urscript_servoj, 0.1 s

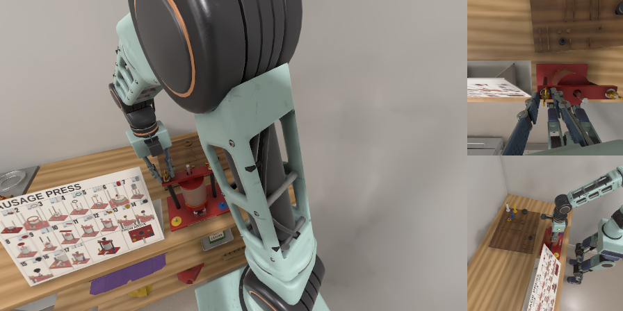R joints -30 16 -7 106 2 58 8, 436 188 247, 0 1 -100, 26 -97 -1, 30. Torso joints 429. Base. Camera -4 106 709, 67 -25 -70, -36 -93 0
servoj([-0.5278, 0.2730, -0.1148, 1.8524, 0.0432, 1.0112, 0.1357])
rq_move(200)
set_torso([0.429])
set_base([0.000, 0.000, 0.0000])

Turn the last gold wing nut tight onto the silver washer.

servoj([-0.5302, 0.2585, -0.1144, 1.8706, 0.0410, 1.0065, 0.1388])
